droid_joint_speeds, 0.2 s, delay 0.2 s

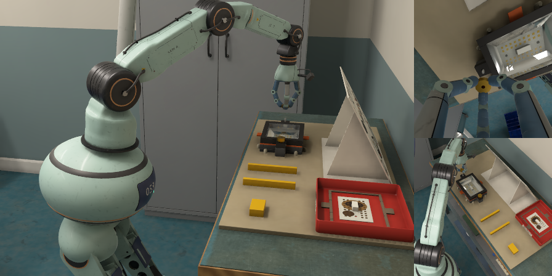R joints -48 52 53 -5 70 -165, 435 495 124, 0 1 -100, -82 -57 -1, 21, tips 0 -18 146, 16 9 146, -16 10 146. Torso joints 287. Base. Camera 509 -1284 617, -19 92 -33, 98 20 1

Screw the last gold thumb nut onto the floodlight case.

[0.01, 0.08, 0.03, 0.00, -0.11, 0.00, 0.96, 0.000, 0.000, 0.000, 0.000, 0.000, 0.000, 0.000, 0.000, 0.000, 0.000, 0.000, 0.000, 0.00]
